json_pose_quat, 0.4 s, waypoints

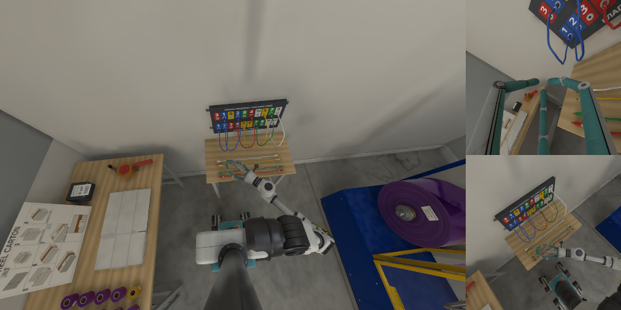R 454 -17 203, 67 73 -9, 3 -15 -99, 22, tips 0 -17 200, 15 9 199, -15 9 200. Base. Camera 40 -13 1137, 45 -4 -89, -9 -100 0
{"arm": {"position": [0.454, -0.017, 0.203], "rotation": [0.613, -0.702, 0.224, -0.284], "gripper": 0.022, "thumb": [0.000, -0.017, 0.200], "index": [0.015, 0.009, 0.199], "middle": [-0.015, 0.009, 0.200]}, "base": [0.000, 0.000, 0.000]}

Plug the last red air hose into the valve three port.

{"arm": {"position": [0.440, -0.017, 0.141], "rotation": [0.513, -0.842, 0.122, -0.110], "middle": [-0.015, 0.009, 0.199]}}
